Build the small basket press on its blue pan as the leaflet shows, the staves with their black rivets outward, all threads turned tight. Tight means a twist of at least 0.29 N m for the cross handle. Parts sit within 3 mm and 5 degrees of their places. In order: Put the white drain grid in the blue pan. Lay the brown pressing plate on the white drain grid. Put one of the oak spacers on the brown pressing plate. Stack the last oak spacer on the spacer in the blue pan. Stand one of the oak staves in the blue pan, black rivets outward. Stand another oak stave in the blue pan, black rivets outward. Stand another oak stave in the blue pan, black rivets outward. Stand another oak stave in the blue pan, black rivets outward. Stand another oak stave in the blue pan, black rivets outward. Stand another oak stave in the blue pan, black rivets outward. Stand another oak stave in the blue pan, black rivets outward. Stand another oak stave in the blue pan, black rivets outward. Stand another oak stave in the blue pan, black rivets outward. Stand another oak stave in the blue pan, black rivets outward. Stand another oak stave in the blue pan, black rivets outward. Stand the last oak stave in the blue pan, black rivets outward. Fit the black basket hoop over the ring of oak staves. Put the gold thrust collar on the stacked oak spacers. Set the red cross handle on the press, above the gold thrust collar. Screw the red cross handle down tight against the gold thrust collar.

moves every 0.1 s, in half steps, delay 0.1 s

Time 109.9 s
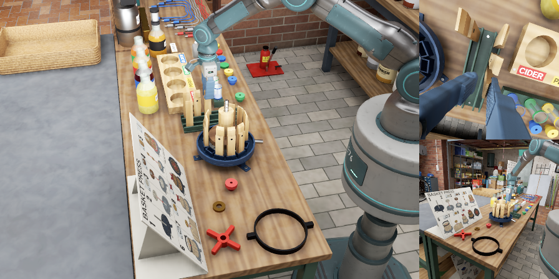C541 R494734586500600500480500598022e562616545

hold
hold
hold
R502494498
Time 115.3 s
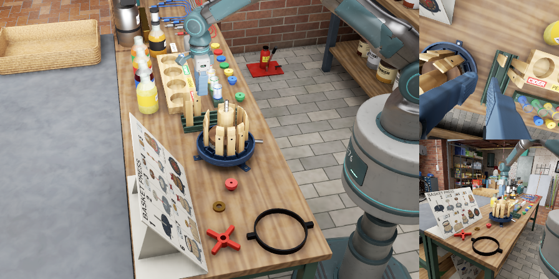C541 R486715564501600500480500598021e564601530

R452544525
R475534513
R491514504
hold
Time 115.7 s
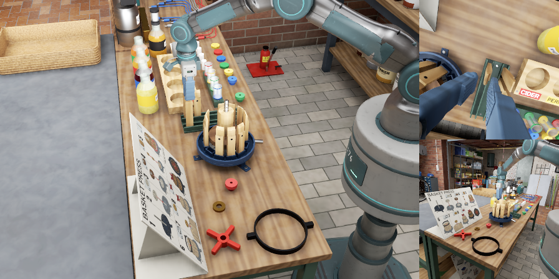C541 R477723569501600500480501598021e556617534

hold
hold
R502514498
R504530501
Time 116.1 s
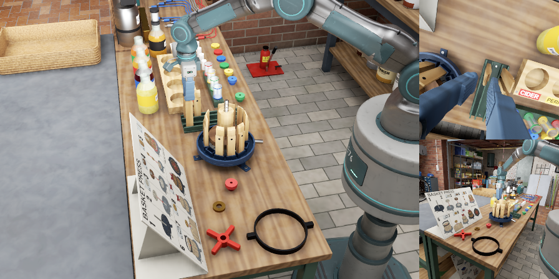C541 R476723569500600500480500598021e556617534

R504538499
R502534498
R503530495
R503520495500500500478
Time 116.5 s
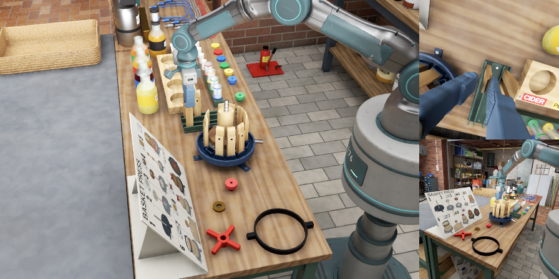C541 R477731569500600500480500598021e554621535

R505510495
hold
hold
R503494496
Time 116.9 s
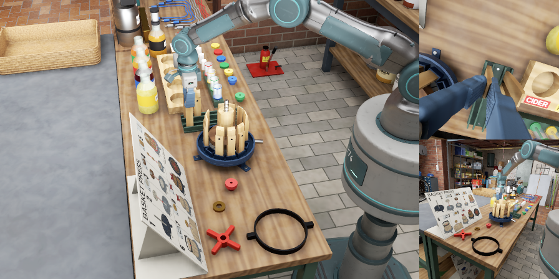C541 R477734569500600500480500598006e554623535

R503472496
R505446495
R518432483500494500500
R536434467500484500500
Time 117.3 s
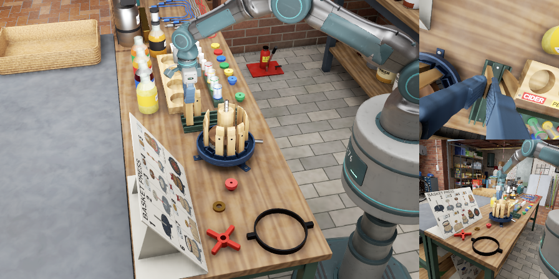C541 R477729568500600500480500598006e555620534

R555442445502472500500
R573450428502460501500
R577470420502452501500
R570488425503450499500
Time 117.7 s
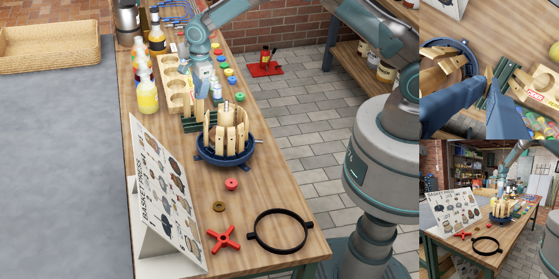C541 R489716556498600501458498591006e563601528

R549508447503458499500
R527516470500468500500
R513514487498482499500
hold
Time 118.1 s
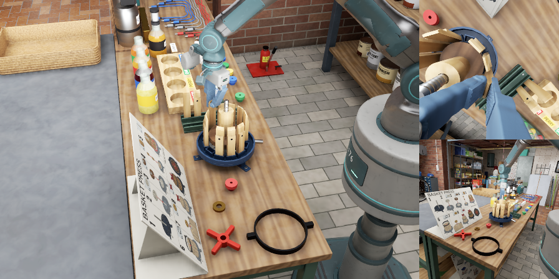C541 R498718546498600502435497576006e568592522

hold
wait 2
R501498499
R501502499
R500506500
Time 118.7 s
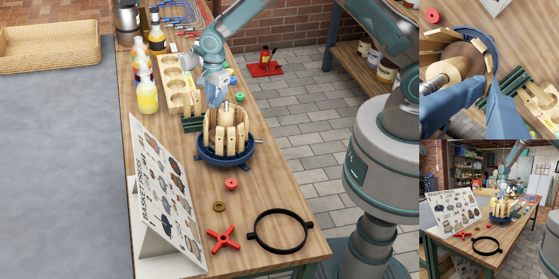C541 R498719546498600502434497575006e568592522

R501508499
R503508500
R504508498
R501510499
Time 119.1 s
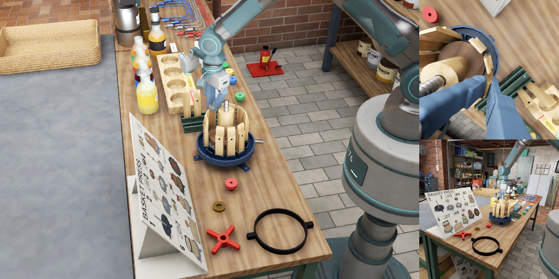C541 R498721547498600502434497575006e567593522

R501510499
R501508499
R503508497
R503508497
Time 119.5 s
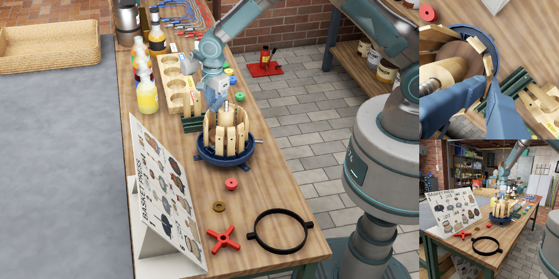C541 R498723547498600502434498575006e566595522

hold
R501498499
hold
hold
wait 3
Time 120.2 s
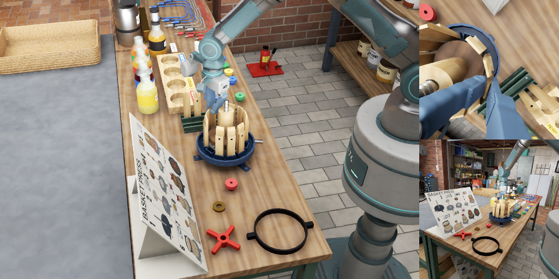C541 R498724546499600502434498575006e565596523

R504498498500500500510
hold
hold
R501496499
R501494499
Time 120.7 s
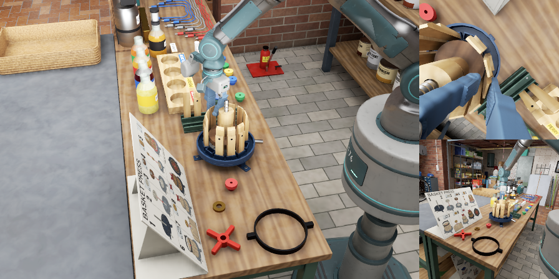C541 R498725547499600502434498575016e565596523

R500474500
R499450501500500500505
R495440509500504500500
R488446519500510500500
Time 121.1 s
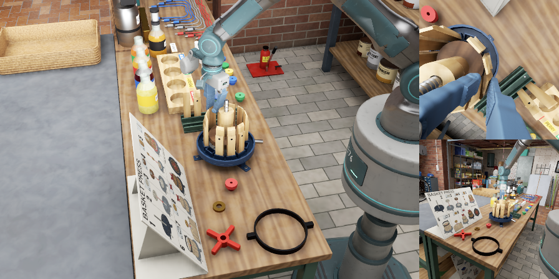C541 R497722547499600502434498575016e567593522

R470464543498524499500
R453478568498540499500
R444498588498548499500
R441512593498546499500
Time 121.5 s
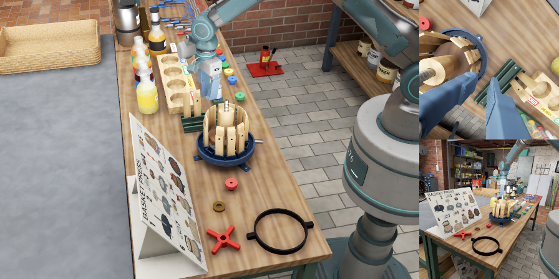C541 R493712553499600501444499583021e566596526

R443528594499540502500
R443536591499530502500
R453540573501520503500
R468540549502512501500
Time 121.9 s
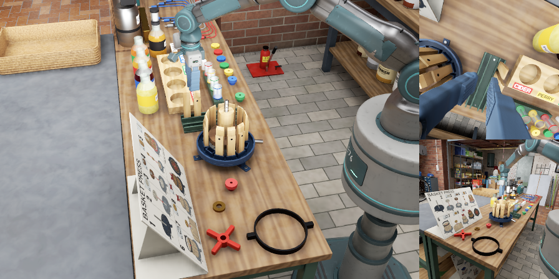C541 R479717576500600499474501597021e558616537

R484526523502506500500
R496510507502502502500
hold
hold
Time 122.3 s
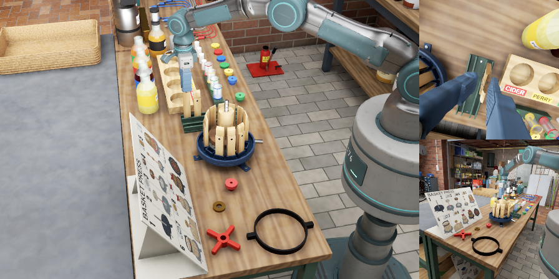C541 R474723583501600500480501598021e554629541

R502512498
R502526498
R502536498500502500500
R503534497
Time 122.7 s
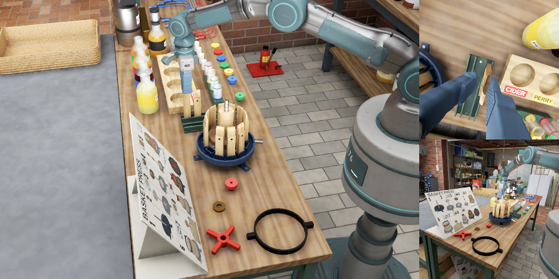C541 R474726583500600500480500598021e554630542

R503530495
R505522495500500500478
R503508496
R503500496
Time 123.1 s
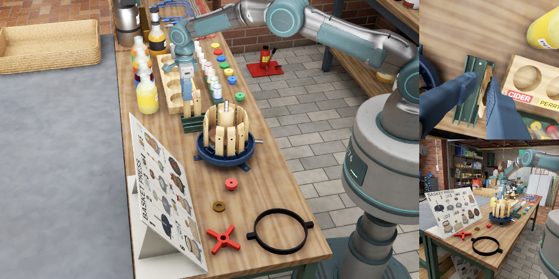C541 R474733582500600500481500598021e553634542

hold
hold
hold
R505492497
